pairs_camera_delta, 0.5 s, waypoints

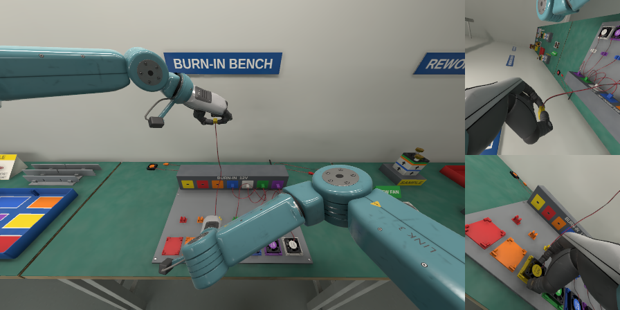R -61 266 478, 0 78 63, 1 -63 78, 25, tips 16 15 125, 15 65 126, 7 45 63. L -49 -96 470, 4 30 95, -100 8 2, 1, tips 18 -34 106, 19 -56 108, 7 -45 63. Base. Head 0 37. Camera 519, 0 -80 -60

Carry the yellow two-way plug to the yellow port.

R: position x=+0 y=+1 z=+1 grip=+5 thumb thumb_x=+0 thumb_y=-3 thumb_z=+0 index index_x=+0 index_y=+3 index_z=+0 middle middle_x=+0 middle_y=+0 middle_z=+0 | L: position x=+0 y=+0 z=+0 grip=-1 thumb thumb_x=+0 thumb_y=-6 thumb_z=-2 index index_x=+2 index_y=+9 index_z=-6 middle middle_x=+0 middle_y=+0 middle_z=+0 | base forward=+0 left=+0 turn_left=+0.0
